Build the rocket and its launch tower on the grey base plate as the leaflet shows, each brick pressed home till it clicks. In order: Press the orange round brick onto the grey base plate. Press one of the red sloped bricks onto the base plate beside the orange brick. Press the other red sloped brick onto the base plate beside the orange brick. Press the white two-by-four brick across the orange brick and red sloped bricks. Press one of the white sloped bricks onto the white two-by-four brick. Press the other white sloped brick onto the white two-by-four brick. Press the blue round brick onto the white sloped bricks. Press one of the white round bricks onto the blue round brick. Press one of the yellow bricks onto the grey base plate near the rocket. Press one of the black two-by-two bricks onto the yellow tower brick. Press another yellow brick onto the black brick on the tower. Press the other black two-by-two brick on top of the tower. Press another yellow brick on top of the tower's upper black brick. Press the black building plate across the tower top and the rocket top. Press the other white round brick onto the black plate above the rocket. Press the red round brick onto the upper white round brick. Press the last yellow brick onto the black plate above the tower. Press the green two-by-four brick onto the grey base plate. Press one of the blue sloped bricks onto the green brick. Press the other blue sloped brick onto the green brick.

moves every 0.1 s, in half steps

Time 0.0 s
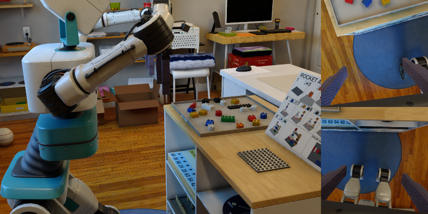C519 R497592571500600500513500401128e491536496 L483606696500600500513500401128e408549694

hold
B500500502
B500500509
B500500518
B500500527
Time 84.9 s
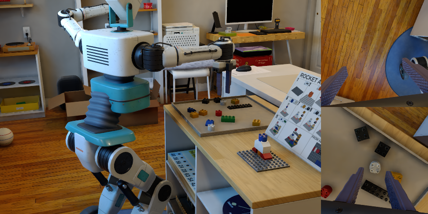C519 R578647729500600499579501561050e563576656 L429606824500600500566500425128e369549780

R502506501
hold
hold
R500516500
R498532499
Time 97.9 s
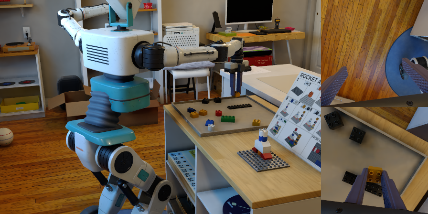C519 R594648732501600500584499554031e559579665 L429606824500600500566500425128e369549780

R498454410
R496468386
R494480372499504502500e526488367
R494488367498506503500e514492367
R495490365498506503500e499494373
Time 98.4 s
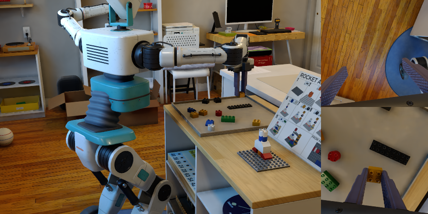C519 R593640698501600501586499551031e567575631 L429606824500600500566500425128e369548780

R496492366499506502500
R496490366499506502500
R496490366499508502500
R496488366499508502500
R496486366499508502500
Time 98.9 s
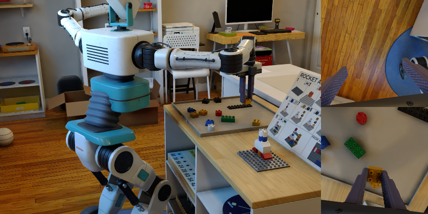C519 R592636662501600501589499545031e560575597 L429606824500600500566500425128e369549780

R498486368499508502500
R501484370499508502500
R501482370499508502500
R503478371499510502500
R504478370497510500500
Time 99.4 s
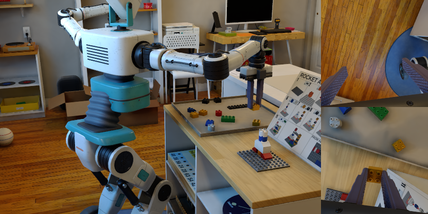C519 R593631626500600501593500537031e543575573 L429606824500600500566500425128e369549780

R506478371497508500500
R504480370497508500500e444506457
R504484370500508500500e450508464
R505486368500508500500e450506470
R505494368498508499500e459504478
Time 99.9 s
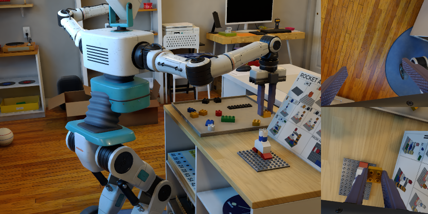C519 R594627590500600501595500530031e528576562 L429606824500600500566500425128e369549780

R504502370497506500500e465504483
R502514376497506500500e473504489
R502530383498506499500e476502489
R501560400498504499500e479502491
R502588421e486506495 Le500500500
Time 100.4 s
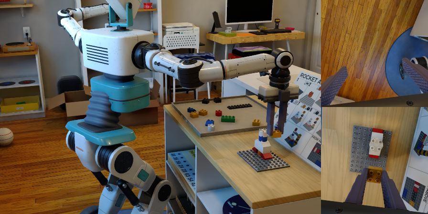C519 R595636559499600501597500526031e521577559 L429606824500600500566500425128e369549780

R503596450498502499500e491512498
R502590474
R500570490
R500548497
R500524500
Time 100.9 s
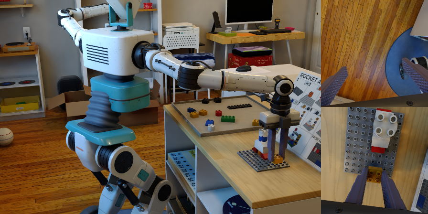C519 R595656553500600500597500525031e520579559 L429606824500600500566500425128e369548780

hold
hold
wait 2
R500506500
R499510502
R500510503
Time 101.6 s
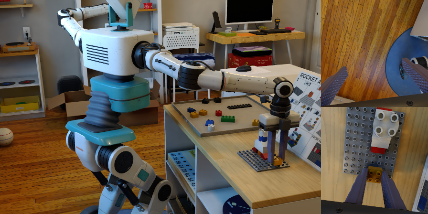C519 R595657554500600500597500525031e521579559 L429606824500600500566500425128e369548780

R500508500
R500506500
R500506500
R500512500
R500518500
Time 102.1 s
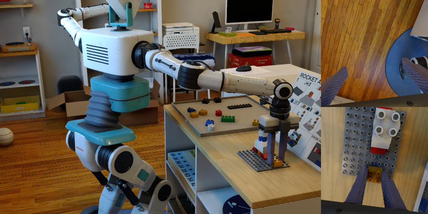C519 R595658554500600500597500525031e521579559 L429606824500600500566500425128e369548780

R500520500
R500520500
R500522500
hold
hold
R500512500
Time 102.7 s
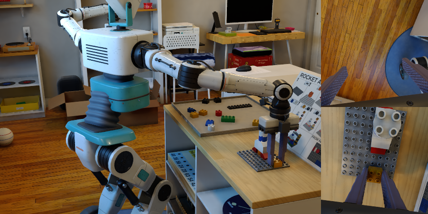C519 R595659554500600500597500525031e521579559 L429606825500600500566500425128e369548780

R500504500500500500519
R500502500
hold
hold
hold
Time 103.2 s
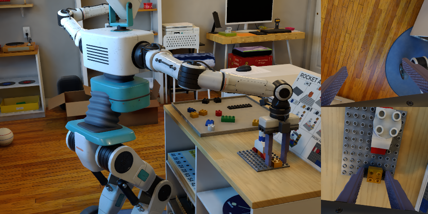C519 R595659554500600500597500525049e521579559 L429606824500600500566500425128e369548780

hold
R502496501
R502482501
R500466500e494502498
R498442503e492502497
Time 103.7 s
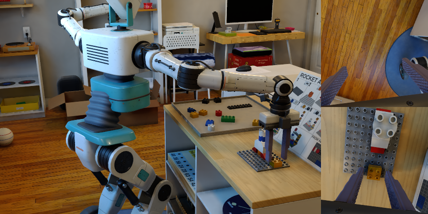C519 R595655554500600500597500525050e520579558 L429606824500600500566500425128e369548780

R497422513
R494414534
R489416557
R486428585e500498500
R483442605e506502502
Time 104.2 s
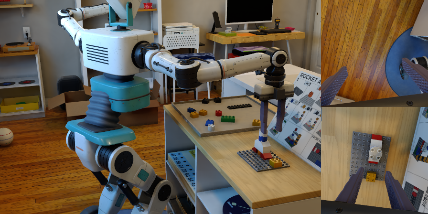C519 R592632569501600500597499525050e518577558 L429606824500600500566500425128e369548780

R482456619e514500505
R480470625500498503500e523500510
R479480630e532500514
R481486634
R482490635
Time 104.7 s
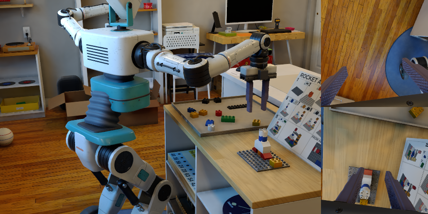C519 R587625600501600499597500526050e526577561 L429606824500600500566500425128e369548780

R485496635
R488504634
R492510632503498500500
R496518630
R499526630
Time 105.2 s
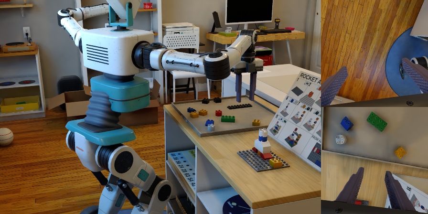C519 R584627639500600500596500526050e544575574 L429606824500600500566500425128e369548780

R499528630
R496526630e565496590 Le502500501
R492524630500498500500
R490520628
R487520629
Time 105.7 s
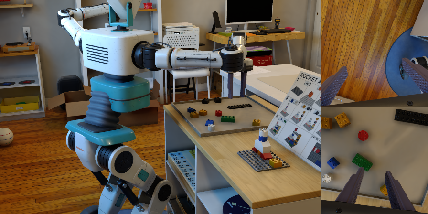C519 R583633671500600499596500527050e562574601 L429606824500600500566500425128e369548780

R484516629
R483514631
R482514629
R480514631503498500500e506500618
R480514631e495500622
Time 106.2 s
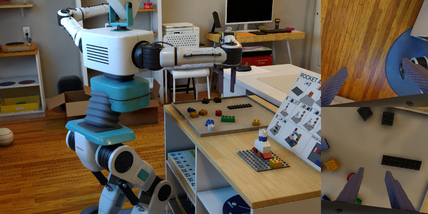C519 R577638711499600499596501528050e567575634 L429606824500600500566500425128e369548780

R482514629e483502621
R480516625e472502622
R485520609
R488528589
R495532556
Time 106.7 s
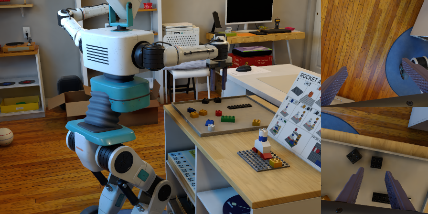C519 R572644740499600499596501528050e559577665 L429606824500600500566500425128e369548780

R499530527
R503518510
R500506503
hold
R501500498
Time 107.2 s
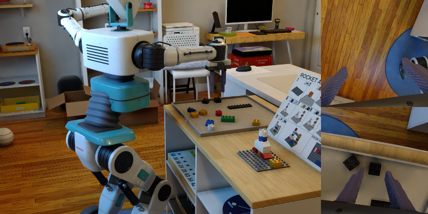C519 R572648742500600500596500528050e557579668 L429606824500600500566500425128e369548780

hold
hold
R500516500
R500532500
R501542498
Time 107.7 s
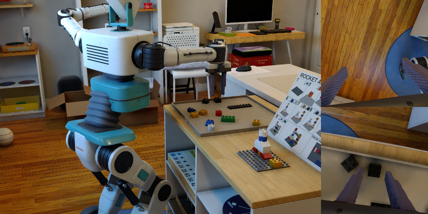C519 R572652742500600500596500528050e557581668 L429606824500600500566500425128e369548780

R501542498
R502534501
R499524502
R500510500
R500502500
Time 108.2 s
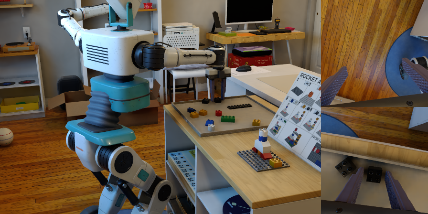C519 R572659742500600500596500528050e556584669 L429606824500600500566500425128e369548780

R500500500
R500500500500500500460
R500500500500500500460
R500500500500500500460
hold
R500500500500500500462
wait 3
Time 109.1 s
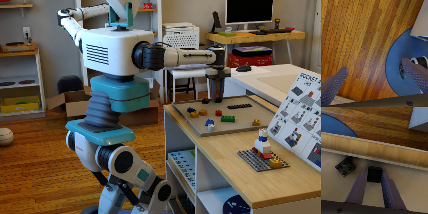C519 R572659742500600500596500528031e556584669 L429606824500600500566500425128e369548780

R500484500
R501466498
R500448493
R503438480
R506440449
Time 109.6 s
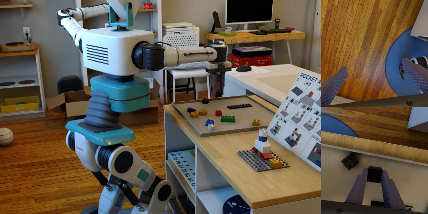C519 R572649740500600500596500528031e558579666 L429606824500600500566500425128e369548780

R510452414
R514466390
R515478378
R514486373
R514490373
